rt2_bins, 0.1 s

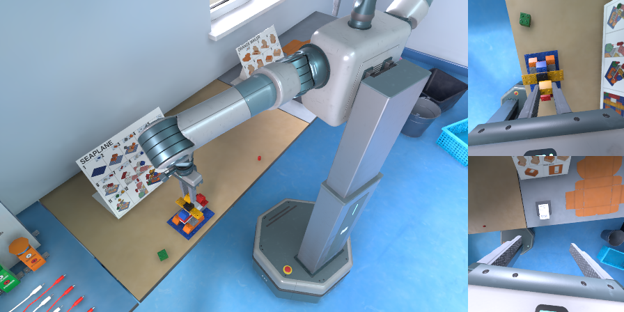R 413 -438 550, 0 0 -100, 0 -100 0, 128. L 219 556 134, 0 -1 -100, 97 26 0, 30. Base. Camera -468 846 1168, 54 -40 -74, -59 -80 0

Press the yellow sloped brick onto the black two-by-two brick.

0 128 128 128 128 128 128 0 128 128 128 129 127 128 255 128 128 128
